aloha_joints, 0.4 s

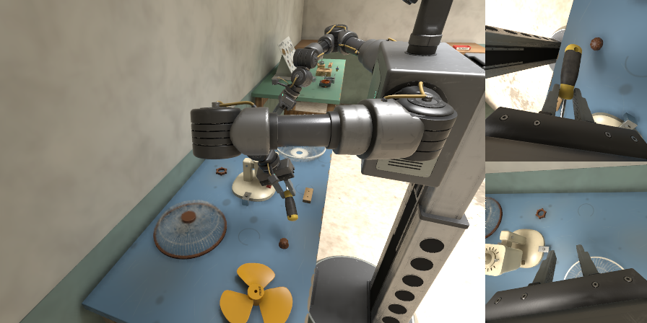R joints 101 59 -110 133 -58 -29 -41, 494 -298 233, 52 17 -84, 31 -95 0, 40. L joints 91 23 -111 119 -60 16 104, 328 117 154, -43 -15 -89, 89 12 -45, 26. Torso joints 751. Base. Camera 206 800 728, 32 -78 -55, -93 -36 -3
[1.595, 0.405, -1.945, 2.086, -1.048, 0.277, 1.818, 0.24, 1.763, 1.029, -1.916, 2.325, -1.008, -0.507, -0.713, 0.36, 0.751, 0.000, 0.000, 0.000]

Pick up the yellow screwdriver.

[1.650, 0.395, -1.989, 2.104, -0.998, 0.301, 1.004, 0.13, 1.791, 1.028, -1.911, 2.335, -1.031, -0.484, -0.688, 0.36, 0.741, 0.000, 0.000, 0.000]
